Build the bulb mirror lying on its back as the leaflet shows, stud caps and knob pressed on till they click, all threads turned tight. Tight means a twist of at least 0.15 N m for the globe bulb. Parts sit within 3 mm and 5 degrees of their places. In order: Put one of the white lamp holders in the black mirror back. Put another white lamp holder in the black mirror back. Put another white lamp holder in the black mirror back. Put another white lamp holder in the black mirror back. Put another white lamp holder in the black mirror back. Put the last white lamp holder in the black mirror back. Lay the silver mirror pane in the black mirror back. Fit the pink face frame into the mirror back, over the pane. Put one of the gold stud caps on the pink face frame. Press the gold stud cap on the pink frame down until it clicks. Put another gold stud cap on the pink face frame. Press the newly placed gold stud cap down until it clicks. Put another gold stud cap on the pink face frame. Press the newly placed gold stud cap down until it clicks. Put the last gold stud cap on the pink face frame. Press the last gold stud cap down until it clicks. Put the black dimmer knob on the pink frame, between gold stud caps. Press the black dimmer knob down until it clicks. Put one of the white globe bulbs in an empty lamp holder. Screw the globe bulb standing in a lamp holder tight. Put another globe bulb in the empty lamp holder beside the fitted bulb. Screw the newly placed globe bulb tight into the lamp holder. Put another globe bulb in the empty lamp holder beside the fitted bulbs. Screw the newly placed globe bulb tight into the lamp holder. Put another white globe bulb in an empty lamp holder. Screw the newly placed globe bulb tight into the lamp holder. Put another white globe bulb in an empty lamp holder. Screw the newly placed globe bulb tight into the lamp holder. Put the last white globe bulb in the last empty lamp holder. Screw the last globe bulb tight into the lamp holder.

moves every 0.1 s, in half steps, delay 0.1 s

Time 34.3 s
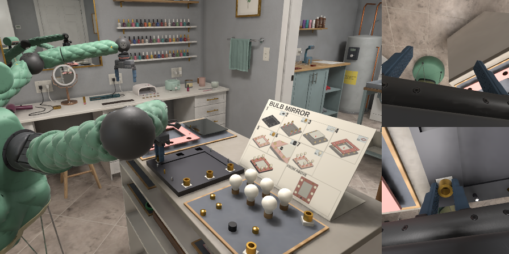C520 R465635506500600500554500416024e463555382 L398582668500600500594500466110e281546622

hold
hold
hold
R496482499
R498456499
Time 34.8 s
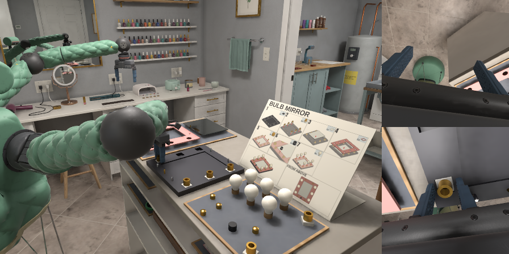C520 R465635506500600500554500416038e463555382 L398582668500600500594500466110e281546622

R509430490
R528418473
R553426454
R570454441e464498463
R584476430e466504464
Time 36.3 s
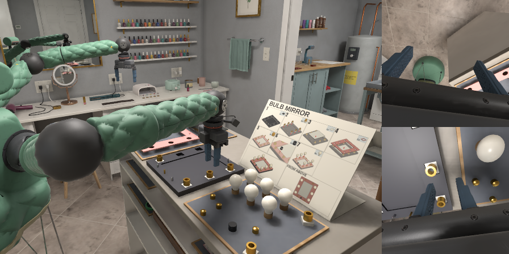C520 R521617459499600500554501416038e441556361 L398582668500600500594500466110e281546622

R584496430
R586496429
R587496427
R588496430
R585496431
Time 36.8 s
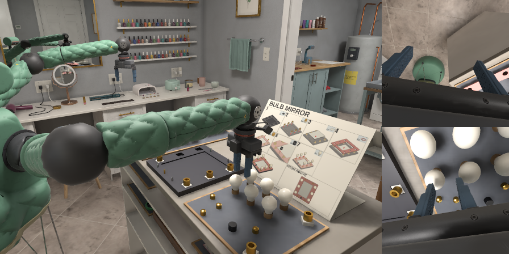C520 R544617440500600500553500416038e444558362 L398582668500600500594500466110e281546622

R586496429500500500503
R586496429
R586496429499502497500
R586496429
R585502431
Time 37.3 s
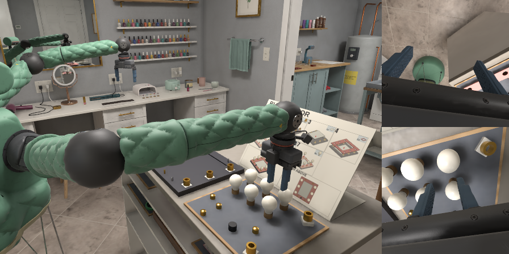C520 R568617421499600500553501415041e452562367 L398582668500600500594500466110e281546622

R582512436
R565524448
R541534465
R520530483
R506512494
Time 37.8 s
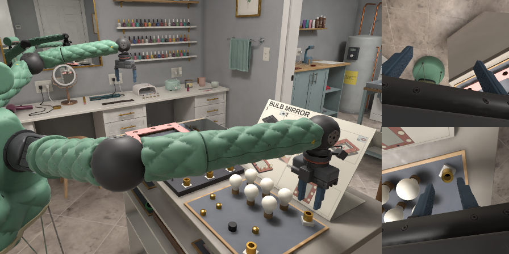C520 R582624409500600500553500415041e460568372 L398582668500600500594500466110e281546622

hold
hold
hold
hold
R496520499
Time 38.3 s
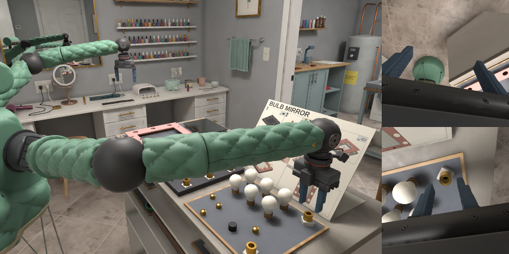C520 R583625409500600500553500415041e460568372 L398582668500600500594500466110e281546622

R496542499
R496546499
R496538499
R496520499
hold
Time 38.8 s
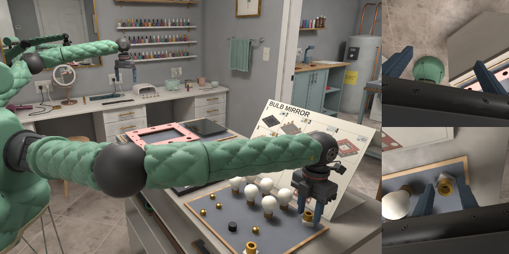C520 R582635409500600500553500415041e461571371 L398582668500600500594500466110e281546622

hold
R498494499500500500474
R498496499
hold
hold
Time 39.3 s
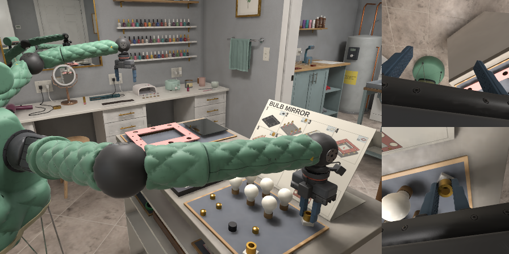C520 R582635409500600500553500415024e461571371 L398582668500600500594500466110e281546622

R496492499
R496466499
R496436501
R483412513500498500500
R469404530500494500500
R450422551500490500500
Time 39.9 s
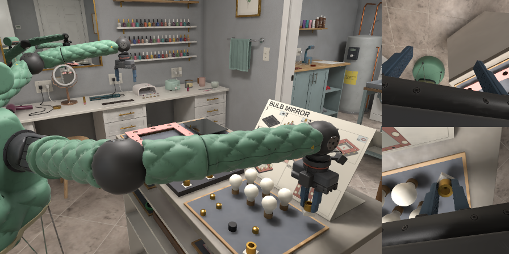C520 R581622411500600500554500416024e459566371 L398582668500600500594500466110e281546622

R434450569500486500500
R424478578502486501500
R421492582502484501500
R420500584502484501500
R420500585502484501500
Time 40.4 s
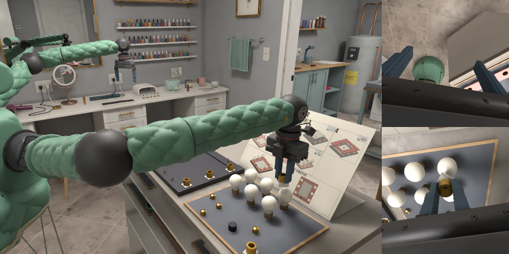C520 R563613431501600500564499423024e452562367 L398582668500600500594500466110e281546622

R420498585502484501500
R420500584499484502500
R420502585499484502500
R419500587502484501500
R420500584502484501500
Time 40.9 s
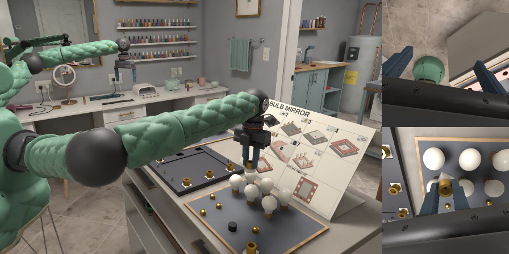C520 R543614454500600499574499433024e451561366 L398582668500600500594500466110e281546622

R420500584502484501500
R420500584502484501500
R420498585502484501500
R423500582500486500500
R420500584500486500500
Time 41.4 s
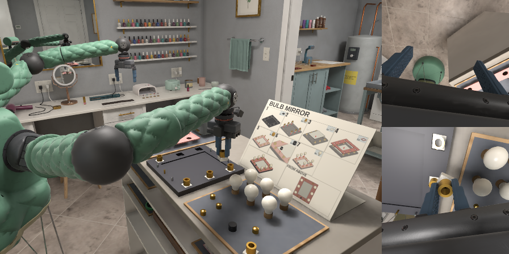C520 R523614476501600500583499445024e455562370 L398582668500600500594500466110e281546622

R420500585501484503500
R420498584501484503500
R421498582500484500500
R420500584500484500500
R421502582502484501500
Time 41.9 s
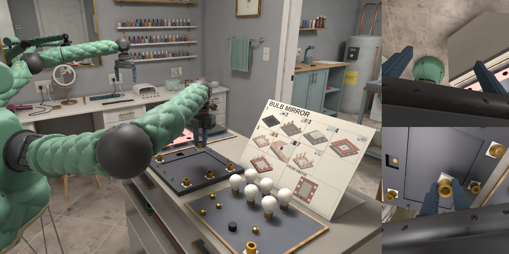C520 R503615499501600499590499457024e466565380 L398582668500600500594500466110e281546622

R424508580502484501500
R430530572500486500500
R442550561499488502500e557546563
R464556534e537534541
R483550513502498501500e519520521
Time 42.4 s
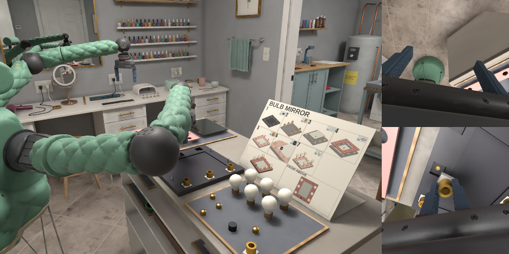C520 R486623518500600499595500469024e478573393 L398582668500600500594500466110e281546622

R494530500
hold
hold
hold
hold
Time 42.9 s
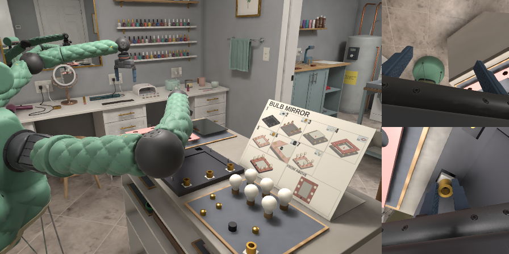C520 R485629519500600500595500469024e478573393 L398582668500600500594500466110e281546622

hold
hold
hold
hold
R498504499
R498514499500498500500
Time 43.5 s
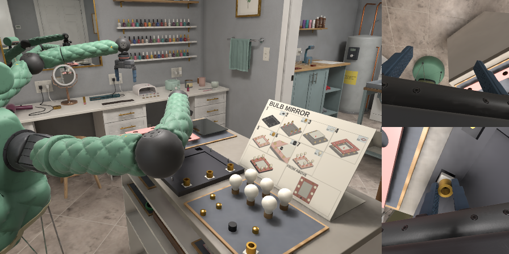C520 R486629519500600500595500469024e478573393 L398582668500600500594500466110e281546622

R498516499
R498512499
R497514497
R497516497
R499510497
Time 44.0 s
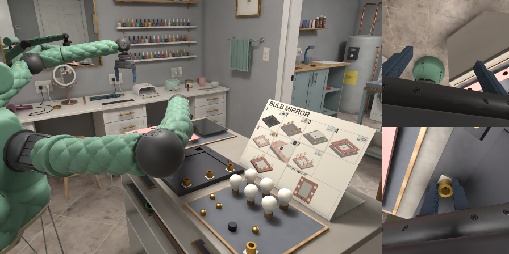C520 R485634519500600500595500470024e478573393 L398582668500600500594500466110e281546622

R498502499
hold
hold
R497496497500500500514
hold
hold
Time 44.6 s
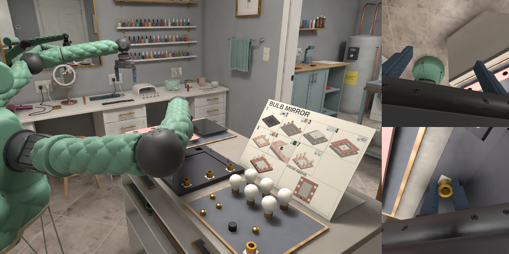C520 R485635519500600500595500470029e478573393 L398582668500600500594500466110e281546622

R498496499
R498492499
R500472494
R503450484501502498500
R516452451501506498500
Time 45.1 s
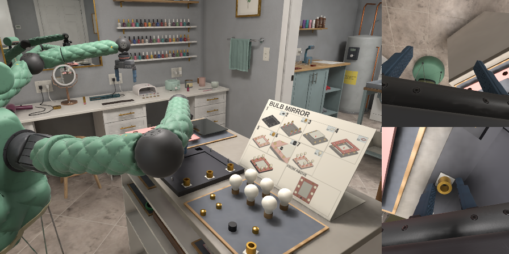C520 R486630518500600500595500469038e477572391 L398582668500600500594500466110e281546622

R528470414500508500500
R534482395500508500500e433462428
R537490392500510500500e432470432
R538494395500510500500e434476439
R538494395500510500500
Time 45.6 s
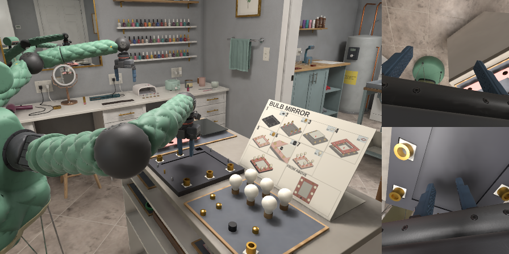C520 R495626493500600500592500461038e457561372 L398582668500600500594500466110e281546622

R536492396498510499500
R538492390498510499500
R538490390500510500500
R536492394500510500500
R536492394499510497500e450502465
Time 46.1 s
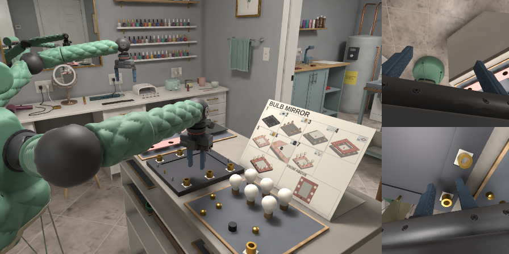C520 R505625464499600501588501453038e437557357 L398582668500600500594500466110e281546622

R536494396499508497500
R537492392500508500500
R536492394500510500500
R536492394498510499500
R536492394498510499500
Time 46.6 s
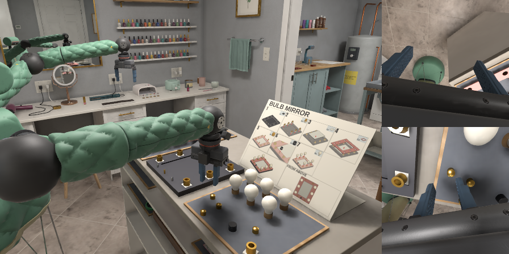C520 R515624437500600500584500446038e423558349 L398582668500600500594500466110e281546622

R536492394498510499500
R536492394500510500500
R536492394500510500500
R536492394499510497503
R537492392499510497500
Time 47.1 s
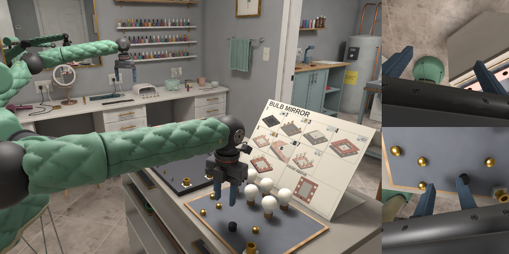C520 R525623408500600500579500439038e415559345 L398582668500600500594500466110e281546622

R536492394500510500500
R536494396500510500500
R535496400498508499500
R526504420498506499500
R517510449498504499500
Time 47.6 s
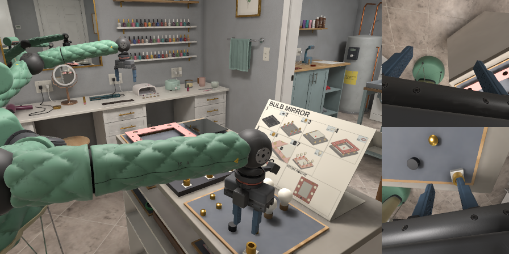C520 R534623382499600500574501433041e413562343 L398582668500600500594500466110e281546622

R509508473
hold
hold
hold
hold
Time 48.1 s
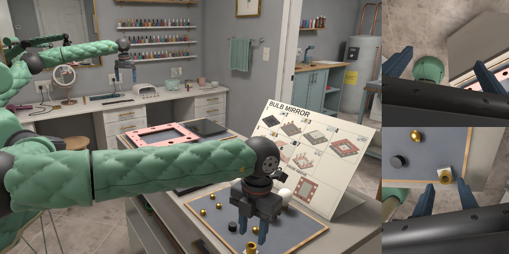C520 R535624379500600500573500432041e413563343 L398582668500600500594500466110e281546622

hold
R498522499
R498544499
R498550499
R498538499
R496520499
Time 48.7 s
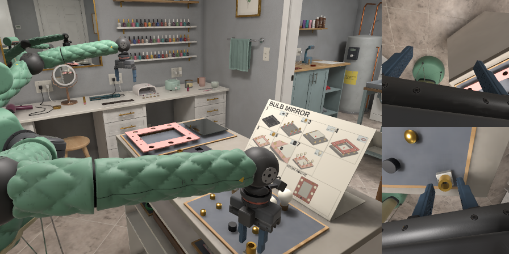C520 R535633379500600500573500432041e414566342 L398582668500600500594500466110e281546622

hold
R496496499501502498500
R498496499501502498474
hold
hold
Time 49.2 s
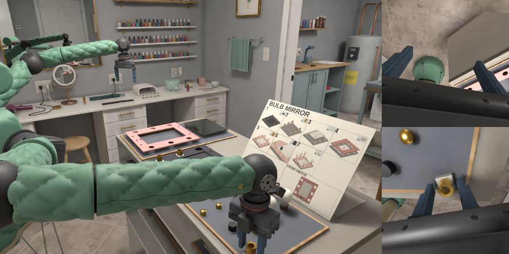C520 R535635379500600500573500431027e414566342 L398582668500600500594500466110e281546622

hold
R496492499
R497470503
R494442511
R488430536
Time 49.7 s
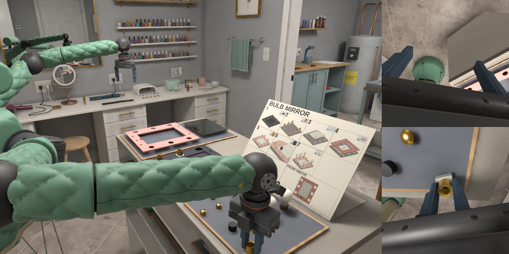C520 R535631380500600500573500431024e414564343 L398582668500600500594500466110e281546622

R483430564500502500500
R480452588500504500500
R478474600502506501500
R477490602502506501500
R477492604502506501500e539492521
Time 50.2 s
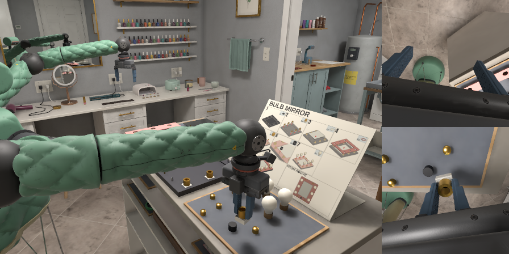C520 R531619400500600500570500429024e417557347 L398582668500600500594500466110e281546622

R477492604e543494522
R476492606500504500500
R474494605500506500500
R474494607502506501500
R477494604502506501500
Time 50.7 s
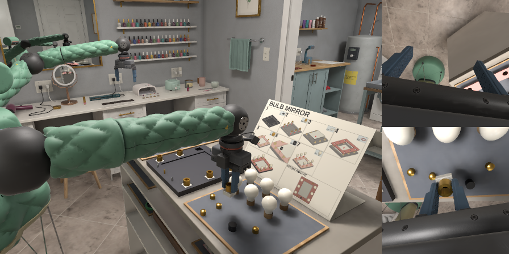C520 R526618429500600499567499426024e426554353 L398582668500600500594500466110e281546622

R477494602502506501500
R476494606
R477492604500504500500
R475492603500506500500
R476494608503506499500
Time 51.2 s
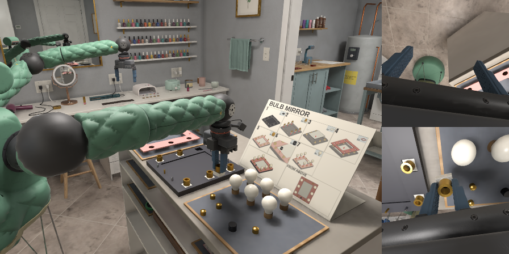C520 R521617457500600499563500423024e439550362 L398582668500600500594500466110e281546622

R476494606503506499500
R477494604
R476492601500504500500
R474492605500506500500
R474494607502506501500e580524572
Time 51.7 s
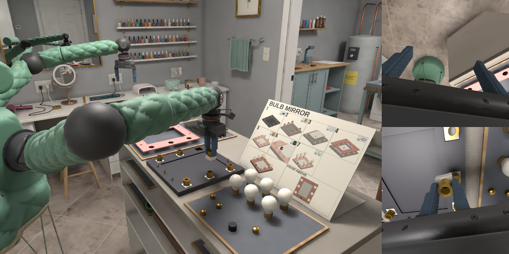C520 R516616485500600500560499420024e455550376 L398582668500600500594500466110e281546622

R476494606502506501500
R477494602
R476494606500504500500
R474496605500506500500
R477504602503506499500
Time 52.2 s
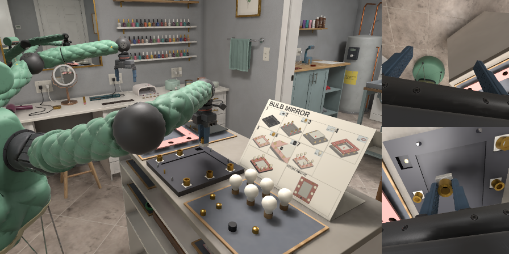C520 R510616513500600499556499417024e474558395 L398582668500600500594500466110e281546622

R479526590503504499500
R483548572502504501500
R488554542
R493546515
R496524501
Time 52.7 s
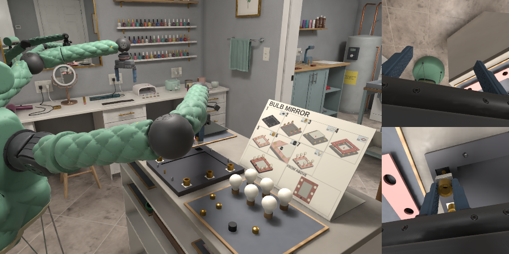C520 R507626532499600500552500415024e485569407 L398582668500600500594500466110e281546622

hold
hold
hold
R498508499
R499518497
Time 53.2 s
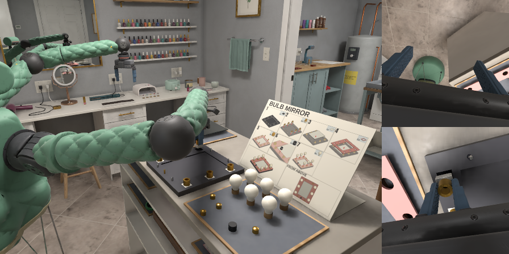C520 R507629533500600500552500415024e485569407 L398582668500600500594500466110e281546622

R499518497
R498510499
R496514499
R497518497
R499510497
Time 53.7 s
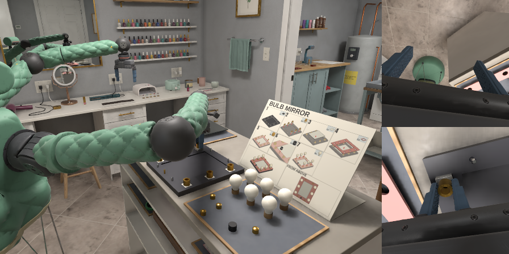C520 R507634532500600500552500415024e485569407 L398582668500600500594500466110e281546622

R498500499
hold
hold
R498498499500500500514
hold
hold
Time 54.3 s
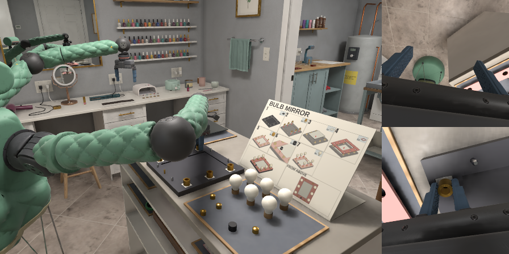C520 R507635532500600500552500415027e485570408 L398582668500600500594500466110e281546622

hold
R496480499
R497456497
R497434497
R497424497
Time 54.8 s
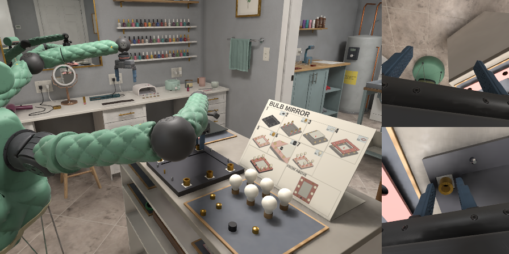C520 R507630532500600500552500415038e485569407 L398582668500600500594500466110e281546622

R496428499
R498436499
R498454499
hold
hold
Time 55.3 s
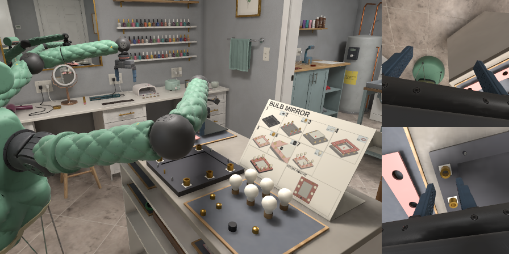C520 R507615532500600500552500415038e485568408 L398582668500600500594500466110e281546622

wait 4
R496496499
hold
hold
R497496497
B500499499
B501494492
